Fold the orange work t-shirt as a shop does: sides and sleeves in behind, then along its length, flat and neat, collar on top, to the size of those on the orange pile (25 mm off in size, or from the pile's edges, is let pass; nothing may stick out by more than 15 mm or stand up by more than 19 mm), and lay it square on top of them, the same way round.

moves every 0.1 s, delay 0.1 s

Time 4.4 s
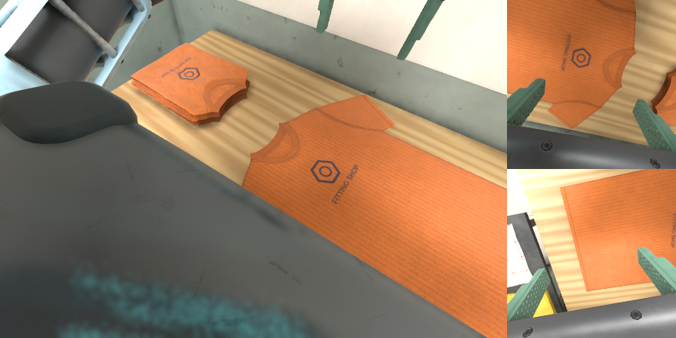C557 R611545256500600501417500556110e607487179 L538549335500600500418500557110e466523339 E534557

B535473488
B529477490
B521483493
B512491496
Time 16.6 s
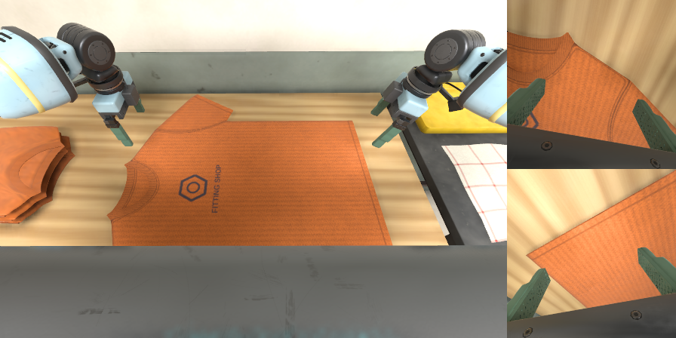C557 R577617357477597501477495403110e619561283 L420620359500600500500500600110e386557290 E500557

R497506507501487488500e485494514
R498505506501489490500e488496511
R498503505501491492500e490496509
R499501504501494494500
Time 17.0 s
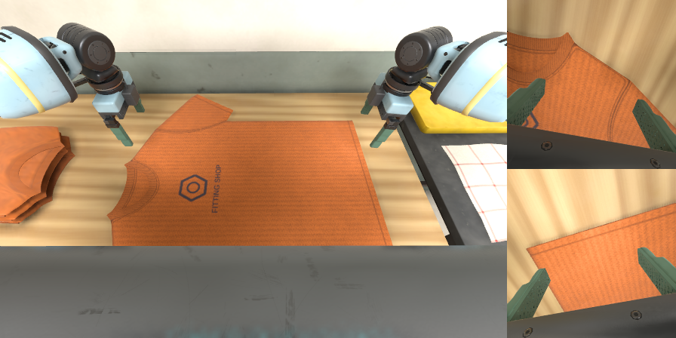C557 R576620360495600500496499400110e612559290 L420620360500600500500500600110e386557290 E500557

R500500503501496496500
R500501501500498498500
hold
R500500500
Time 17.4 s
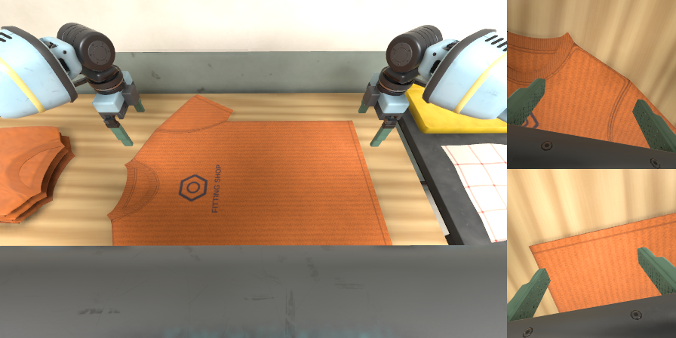C557 R576620361500600500501500400110e609558292 L420620360500600500500500600110e386557290 E500557

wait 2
R500504501500500500460 L500504501500500500460
R501508503500500500460 L499508502500500500460
R501514504500500500460 L499513503499500500460
R501517505500500500473 L498517504500500500470
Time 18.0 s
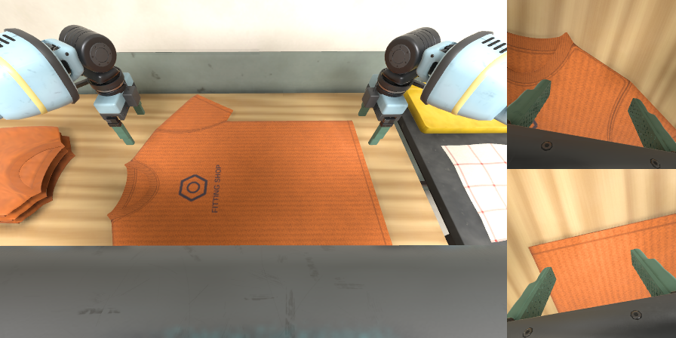C557 R576622361500600500501500400087e609559292 L420622360500600500499500600090e386558291 E500557

R501520504 L498520504
R501520503 L499520503
R501519502 L499520502
R501519502 L499519502
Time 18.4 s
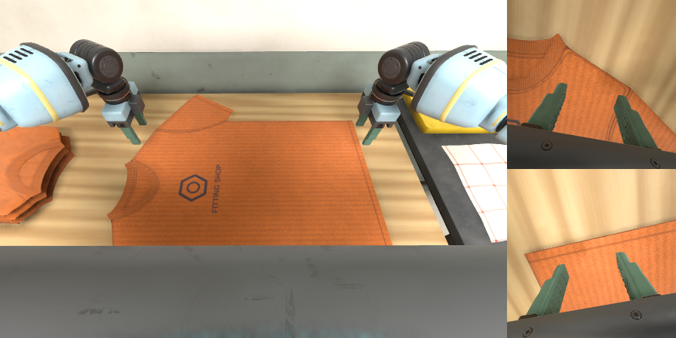C557 R576630363500600500501500400060e606563293 L420630362500600500499500600060e389562292 E500557

R500517501 L500517501
R500515500 L500515500
R500512500 L500512500
R500510500 L500511500
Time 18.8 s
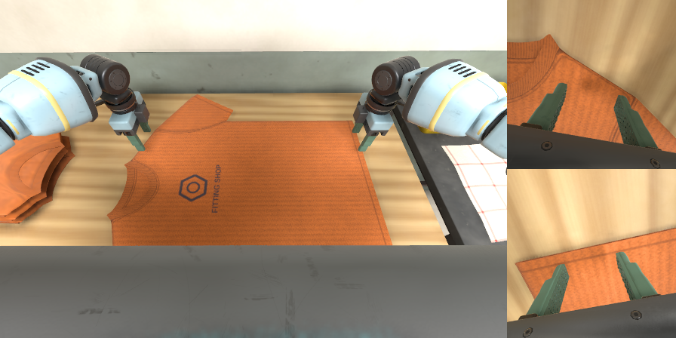C557 R577638363500600500501500400060e604567293 L419638362500600500499500600060e391565292 E500557

R500509500 L500508500
R500507500 L500506500
R500503500 L500504500
hold
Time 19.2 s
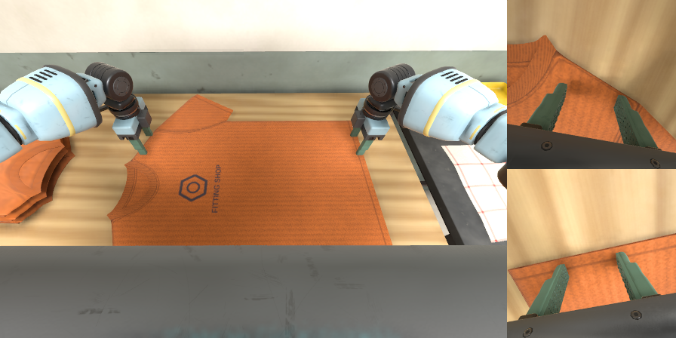C557 R577642363500600500501500400060e602569293 L419642362500600500499500600060e392567292 E500557

R500500500
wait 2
R500501500 L500501500
R500503500 L500502500
L500502500
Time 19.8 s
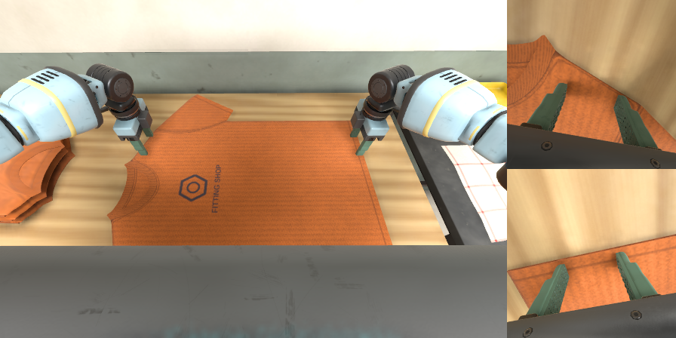C557 R577642363500600500501500400060e602569293 L419642362500600500499500600060e392567292 E500557

hold
hold
R500501500 L500501500
R500503500 L500503500
hold
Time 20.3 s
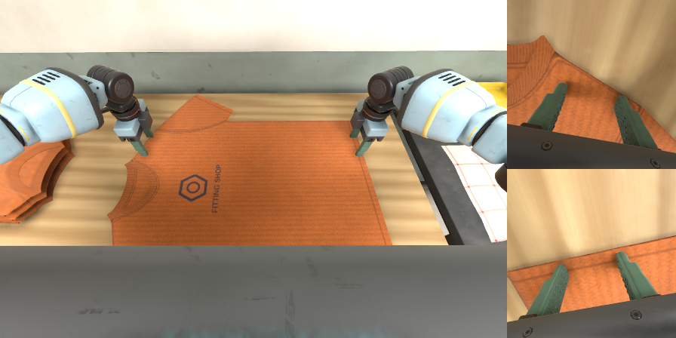C557 R577643363500600500501500400060e602569293 L419643362500600500499500600060e392568292 E500557

hold
hold
L500501500
L500502500
L500502500
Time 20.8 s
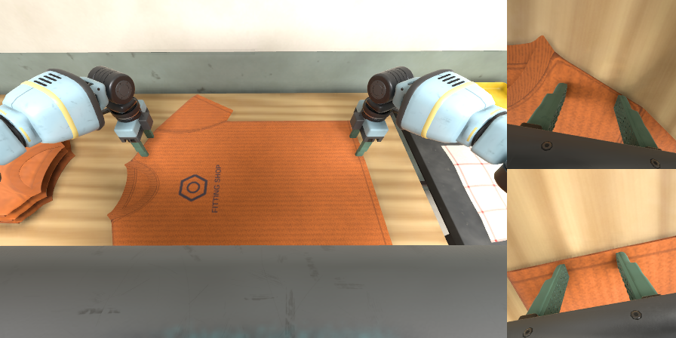C557 R577643364500600500501500400060e602569293 L419644362500600500499500600060e393568292 E500557

L500501501
hold
hold
L500501500e501497502
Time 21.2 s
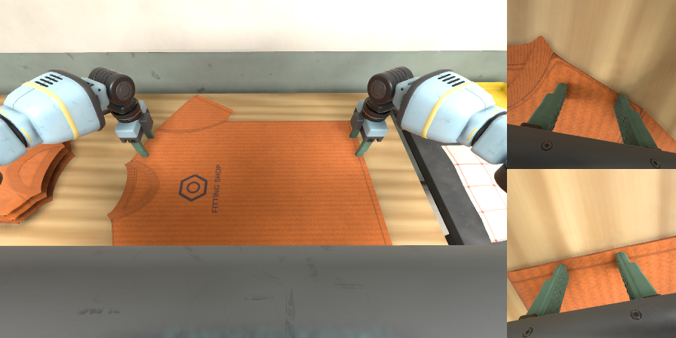C557 R577643364500600500501500400060e602569293 L419644362500600500499500600060e393568292 E500557

L500502500e501497502
L500502500e500499501
Le500501501
hold
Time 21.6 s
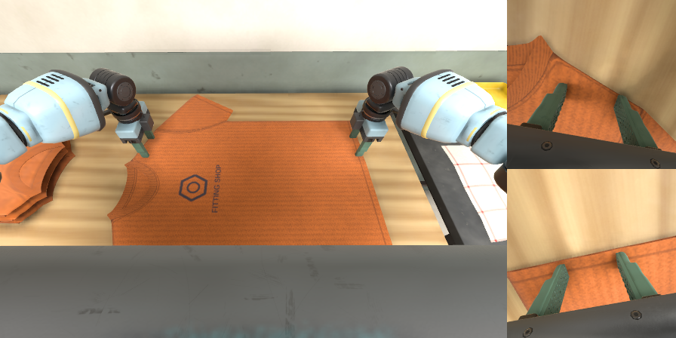C557 R577643364500600500501500400060e602569293 L419645362500600500499500600060e393568293 E500557

hold
R500502500 L500502500
R500503500
L500502500
hold
hold
R500503500500500500493 L500502500500500500494
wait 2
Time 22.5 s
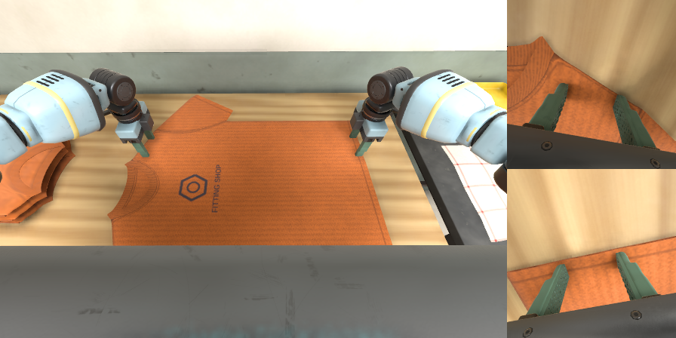C557 R577643364500600500501500400055e602570293 L419645362500600500499500600054e393568293 E500557

hold
R500503500500500500496 L500502501500500501495
hold
L499502501500500500500
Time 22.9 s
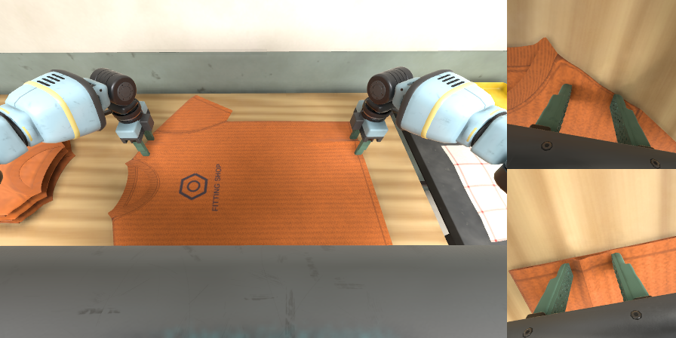C557 R577643364500600501501501400050e602570293 L419645362500600500499500600049e393568293 E500557

hold
R500503499499500500494 L500502500500500500495
hold
R500503500
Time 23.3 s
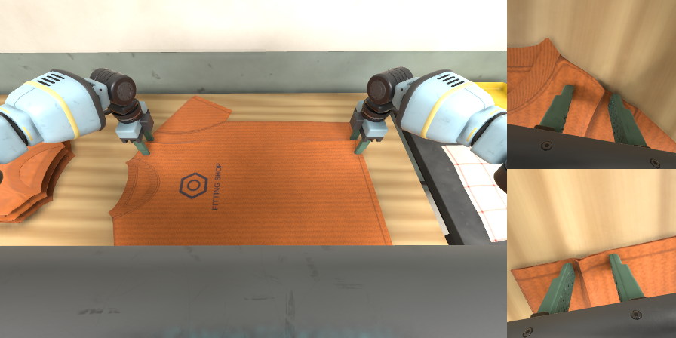C557 R577643364500600500501500400044e602570293 L419645362500600500499500600045e394568293 E500557

R500503500500500500500
R500503500500500500495 L499502500500500500494
hold
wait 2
R500503500500500500495 L500502501500500500495
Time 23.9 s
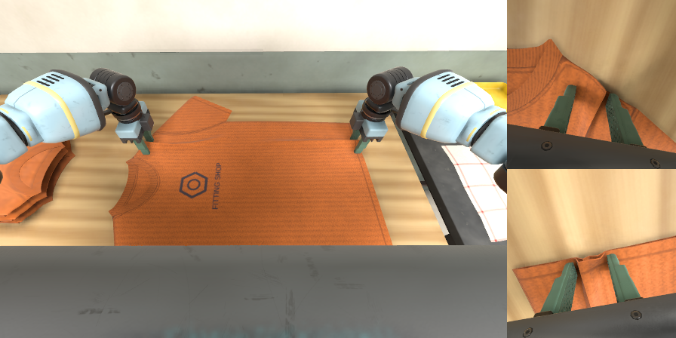C557 R576643364500600500501500400039e602570293 L419645362500600500499500600039e393568293 E500557

hold
hold
hold
R500503499499500500495 L499502500500500501495
hold
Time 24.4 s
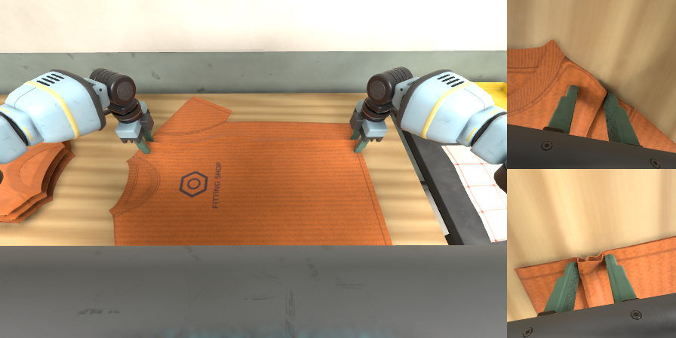C557 R576643364500600500500500400035e602570293 L419645362500600500499500600034e394568293 E500557

hold
R501503500500500500500
R501503500500500500494 L500502500500500500495
hold
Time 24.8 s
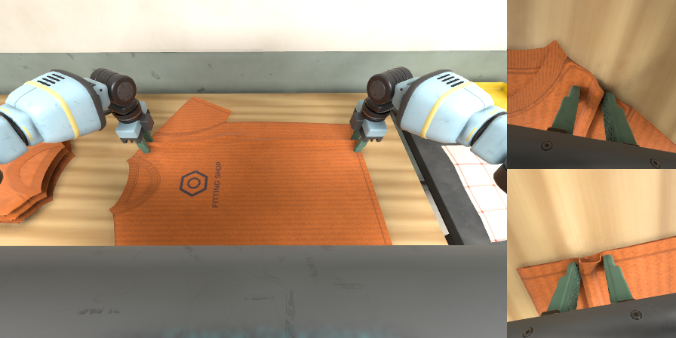C557 R576643364500600500500500400024e602570294 L419645362500600500499500600024e394568293 E500557

hold
hold
R500503499500500500495 L499502500500500500495
Re501498501
hold
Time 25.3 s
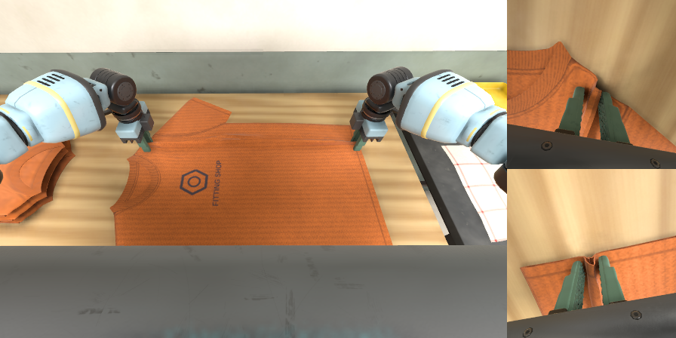C557 R576643364500600500500500400019e602570293 L419645362500600500499500600019e393568293 E500557

hold
hold
R501503500499500500495 L500502500500500500494
hold
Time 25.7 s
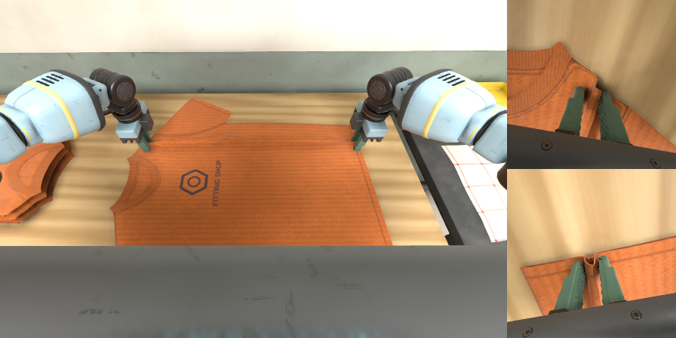C557 R576643364500600501500501400019e602569294 L419645362500600500499500600019e393568293 E500557

hold
hold
R500503500500500500493 L499502501500500500493
R500503500500500500493 L499502501500500500493
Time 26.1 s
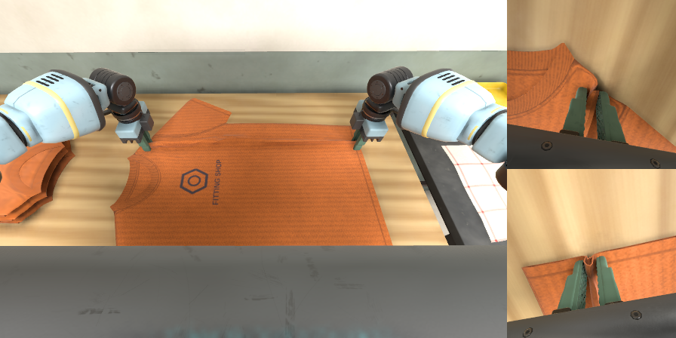C557 R576643364500600500500500400014e602569294 L419645362500600500499500600014e393568293 E500557

hold
hold
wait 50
R501498500 L499497500
R501493500501500500500 L499492500
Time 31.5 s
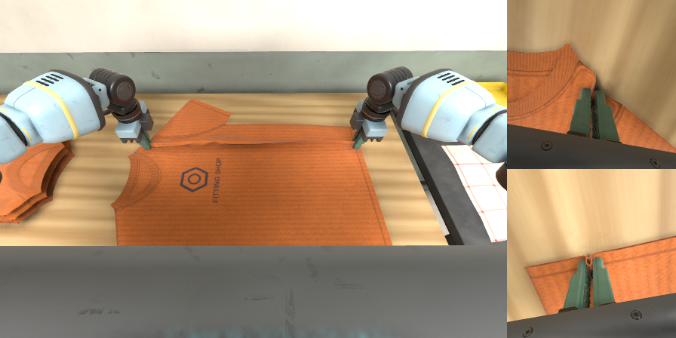C557 R576643364500600500500500400006e602569294 L419645362500600500499500600005e393568293 E500557

R501487501 L499486501501500501500
R501482500502500500500 L500482500502500500500
R501479500502500500500 L500479500502500500500
R501476501502500500500 L499477500502500500500
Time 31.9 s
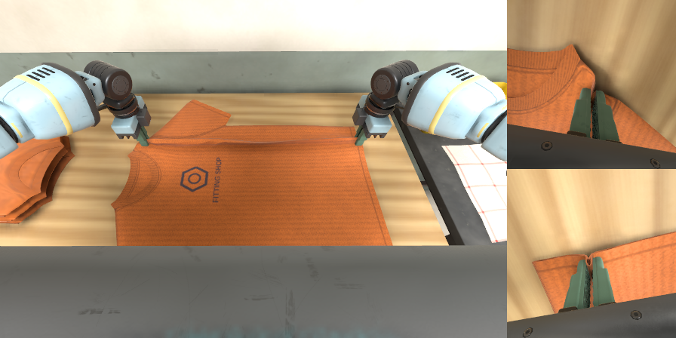C557 R577638363500600502501502400006e605566292 L419639362500600502499498600005e391565292 E500557

R501474502502500500500 L499474501503500500500
R501472501503500500500 L499472502503500500500
R501469502504500500500 L500469502504500500500
R500467502504500500500e510483497 L500467502505500500500
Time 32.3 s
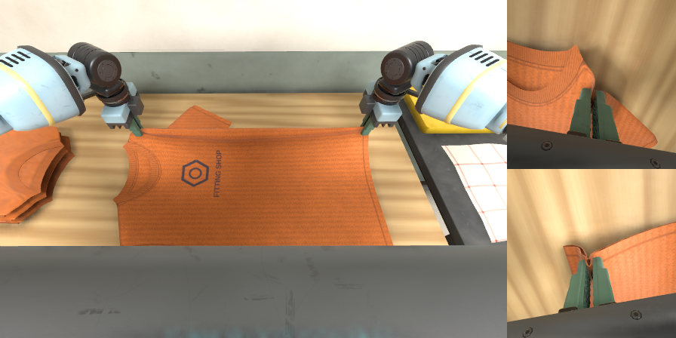C557 R577626364500600506501506400006e609562291 L419628363500600506499494600005e386561290 E500557

R500465503505500500500 L499466503505500500500e491483496
R500466504506500500500 L499465504505500500500e492482497
R501465505506500500500 L500465504506500500500
R501467504505500500500 L500467503506500500500
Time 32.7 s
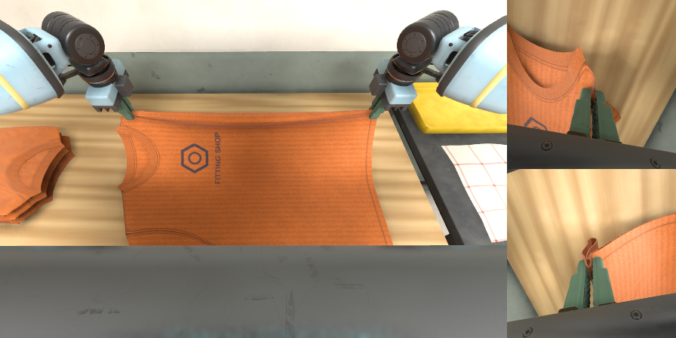C557 R577611365500599514501514401006e613554289 L419612364500599514499486599005e382553288 E500557

R500465505507500500500 L500465505507500500500
R500467505507500500500 L500467505507500500500
R500467506507500500500 L500467506507500500500
R500467507508500500500 L500468506507500500500
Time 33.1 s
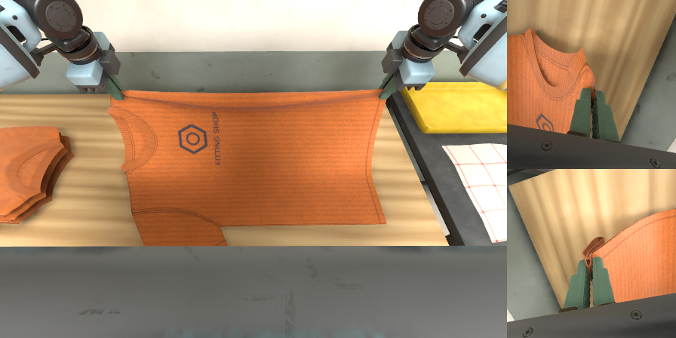C557 R577596367500597524501524403006e616549288 L419597366500597524499476597005e379548286 E500557

R500469507508500500500 L500469507508500501500
R500470507508500500500e503487497 L499470507508500501500e497487497
R500474506507500500500 L500473506507500500500
R500478506507500500500 L500478505507500500500
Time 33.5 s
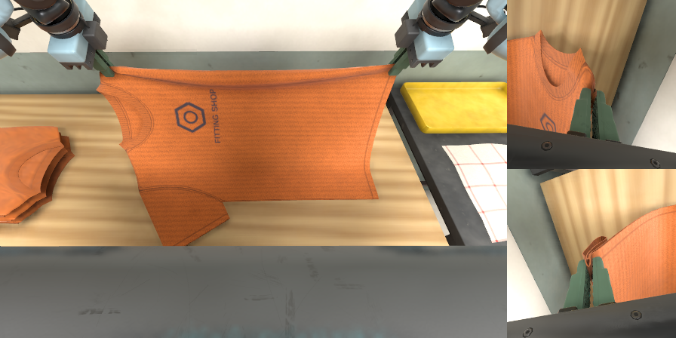C557 R577582370500594535501535406006e618544287 L418583369499594535500465594005e378543285 E500557

R500485505505500500500 L500485505505500500500
R500488504504500500500 L500489504504500500500
R500494502 L500494502
hold
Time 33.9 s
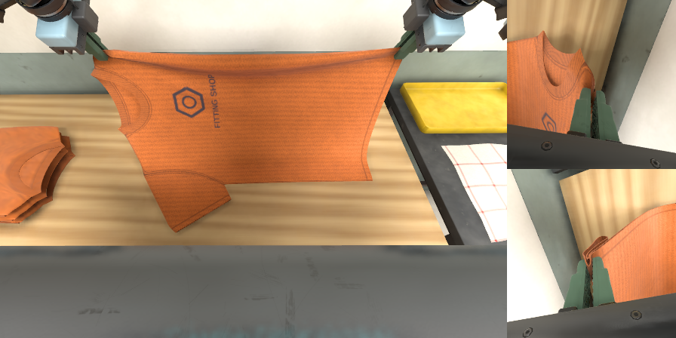C557 R577574372500590543501543410006e618542286 L419576371499590543500457590005e377541284 E500557

hold
hold
hold
hold
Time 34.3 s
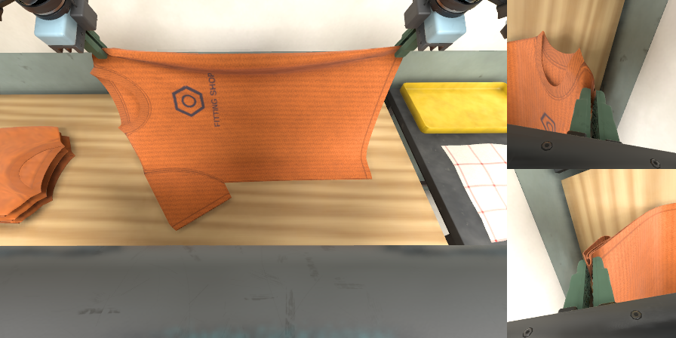C557 R577574372500590543501543410006e618542286 L419575371499590543500457590005e377541284 E500557

hold
hold
hold
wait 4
R501493502502500500500 L500493502502500500500
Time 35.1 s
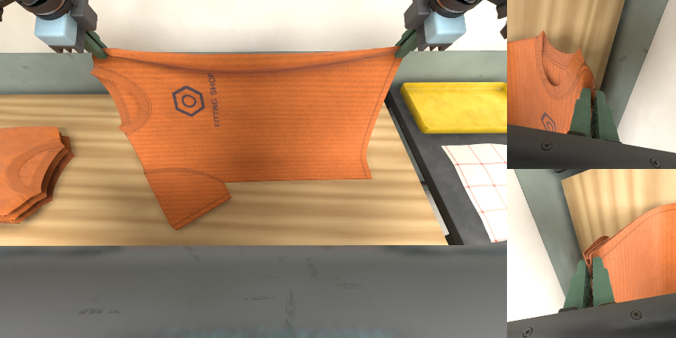C557 R577574372500590543501543410006e618542286 L419575371499590543500457590005e377541284 E500557

R501485504503500500500 L499485503503500500500
R501477505505500500500 L499478505505500500500
R501472506506500500500 L499473507506500500500
R501466509507500500500 L498466509507500500500
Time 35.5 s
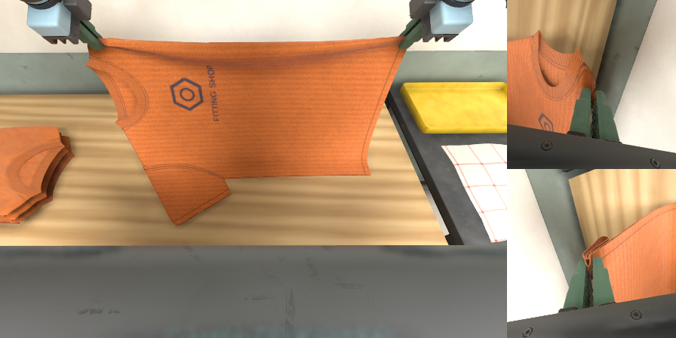C557 R577568374500588547501547412006e618541286 L418569373500588547499453588005e377540284 E500557

R501461511509500500500 L498460511509500500500
R501458512510500500500e497484501 L499459512509500500500e503484501
R502459513509500500500 L499459512509500501500
R502459514510500500500 L499458513510500501500
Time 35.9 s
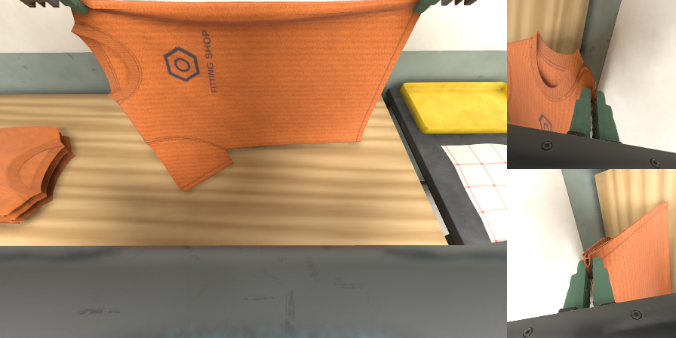C557 R578551378499582558501558418006e617535286 L418553377500582557499443582005e378534284 E500557

R501460514510501500500 L499460514510499500500
R500460515510501500500 L499460515510499500500
R500460516510500500500 L499460515510500500500
R501462516510500500500 L499462515510500500500
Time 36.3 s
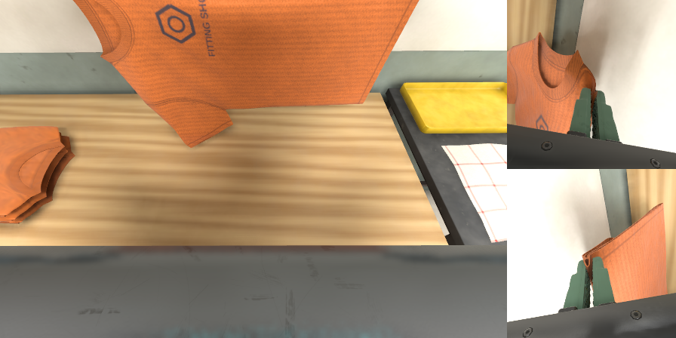C557 R578533384500572569500569428006e614529288 L418535383499573569499431573005e381529286 E500557

R501464515509500499500e491486503 L499464515510500501500
R501469514508500499500e492487503 L499469514509500501500e509486503
R500472513508500500500e491490504 L500472513507500500500
R500476511507500500500e493492502 L499475511507500500500
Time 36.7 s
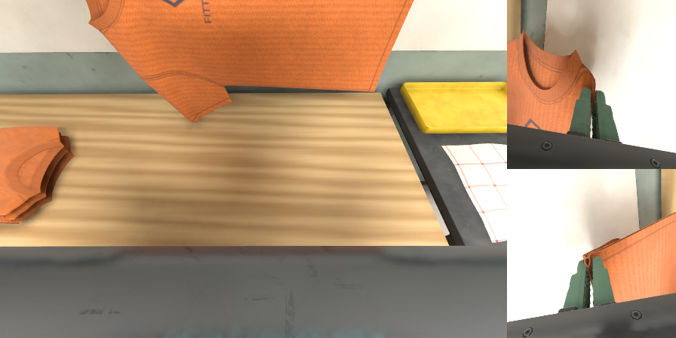C557 R578518391500563578501578437006e610524290 L417519390499562578500422562005e385523288 E500557

R500481510506500500500 L499481510506500500500
R501485508505501500500 L499485508505500500500
R501487506504501500500 L500488505504500500500
R500493503502500500500 L500493503
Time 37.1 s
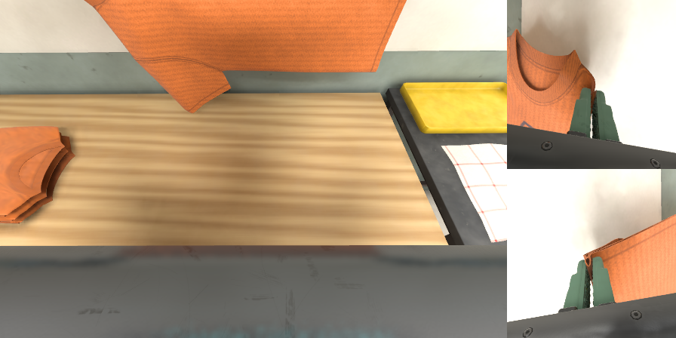C557 R578509395499555583500583445006e607521291 L417511394500555583500417555005e388520289 E500557

hold
R501500500
hold
hold
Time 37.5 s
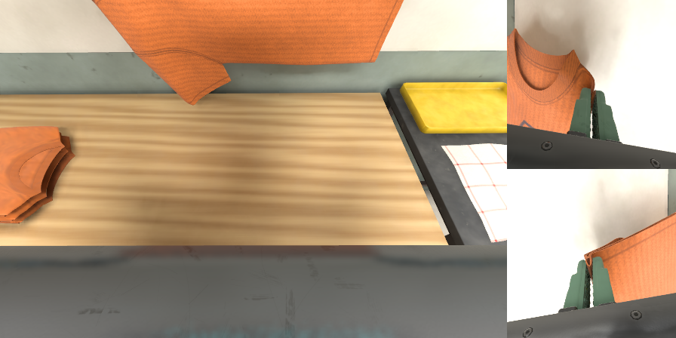C557 R578507396499554584500584446006e606520292 L417509395500554584500416554005e389520290 E500557

hold
hold
hold
hold
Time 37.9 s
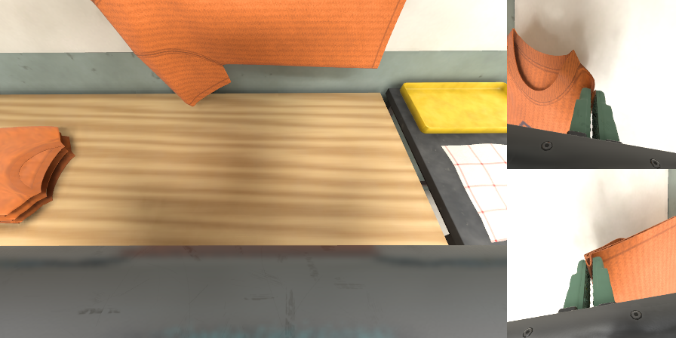C557 R578507396499554584500584446006e606520292 L417509395500554584500416554005e389520290 E500557

hold
hold
hold
hold
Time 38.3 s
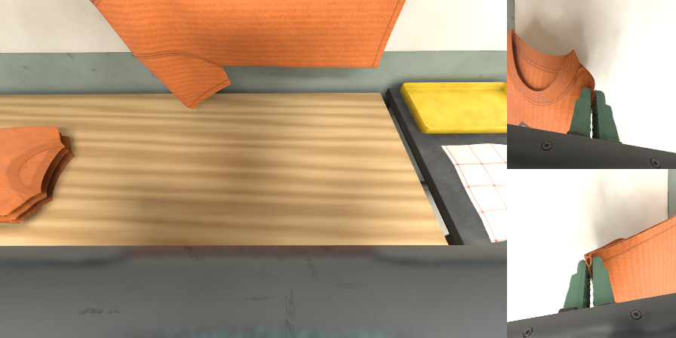C557 R578507396499554584500584446006e606520292 L417509395500554584500416554005e389520290 E500557

hold
hold
hold
hold
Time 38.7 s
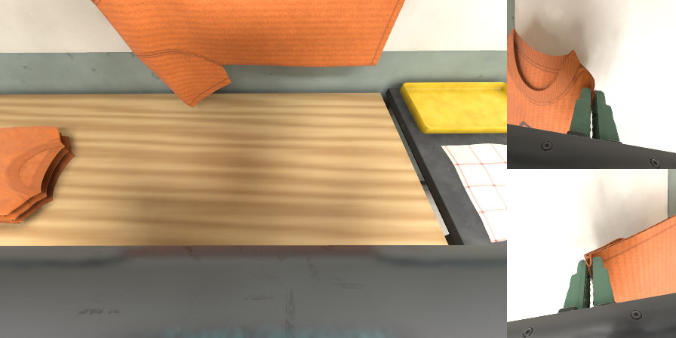C557 R578507396499554584500584446006e606520292 L417509395500554584500416554005e389520290 E500557

hold
hold
hold
hold
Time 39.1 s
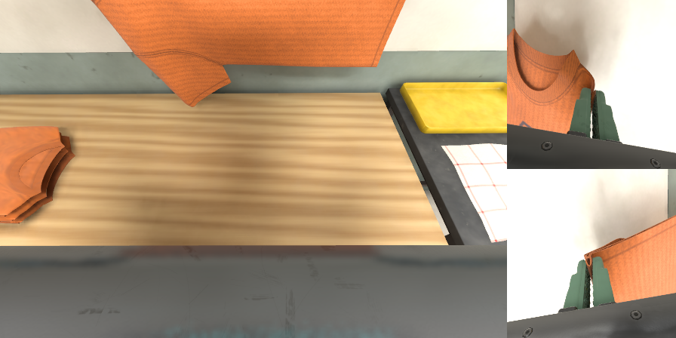C557 R578507396499554584500584446006e606520292 L417509395500554584500416554005e389520290 E500557

hold
hold
R500504498 L500504498
R500508496499500500500 L500508496499500500500
R501512495 L499512495
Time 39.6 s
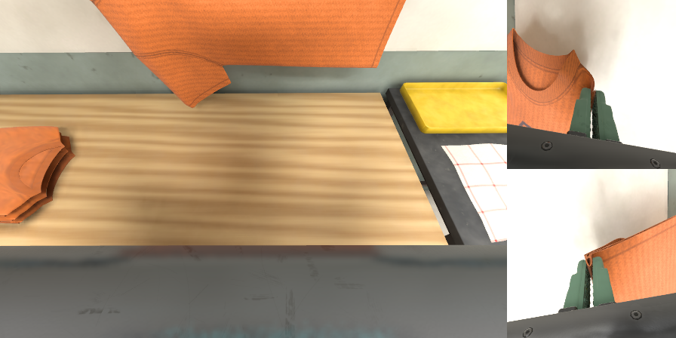C557 R578508396499554584500584446006e606521291 L417510395500554584500416554005e388520289 E500557

R500515494499500500500 L500515494499500500500
R500519492498500500500 L500518492498499500500
R500520490498500500500 L500520490497500500500
R501522487497500500500 L500522487497500500500
